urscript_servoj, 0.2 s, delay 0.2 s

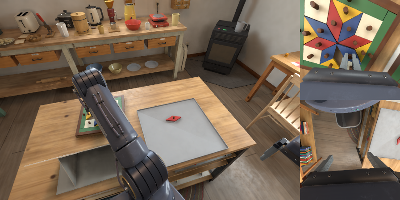R joints -45 24 -4 87 -13 83 45, 377 3 398, 0 0 -100, 0 100 0, 110. L joints 103 44 7 68 -3 49 79, -24 733 62, 0 0 -100, -6 -100 0, 12. Torso joints 587. Base. Head 62 46. Camera 9 72 803, 33 61 -72, 88 -47 0
servoj([-0.7919, 0.4174, -0.0742, 1.5243, -0.2322, 1.4402, 0.7783]) # right
rq_move(0) # right
servoj([1.8034, 0.7599, 0.1294, 1.1861, -0.0492, 0.8515, 1.3816]) # left
rq_move(228) # left
set_torso([0.587])
set_base([0.000, 0.000, 0.0000])
set_head([1.0774, 0.8020])

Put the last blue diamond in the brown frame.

servoj([1.8013, 0.7848, 0.1267, 1.1763, -0.0503, 0.8374, 1.3720]) # left
rq_move(237) # left
set_base([0.000, 0.000, 0.0001])
